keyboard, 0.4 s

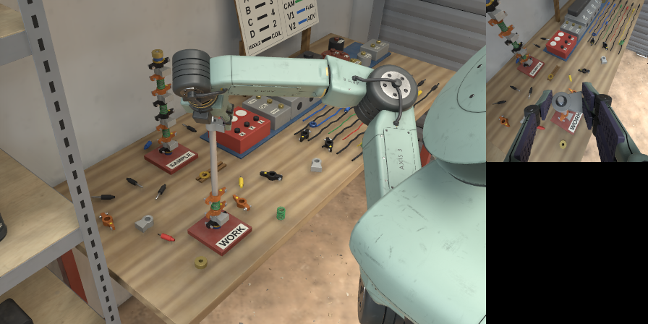R -59 595 942, 12 76 63, 98 1 -20, 46. Base. Camera 1674, 0 61 79, 100 0 0

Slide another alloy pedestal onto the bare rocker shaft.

> a1 f92 s3 e14 x4
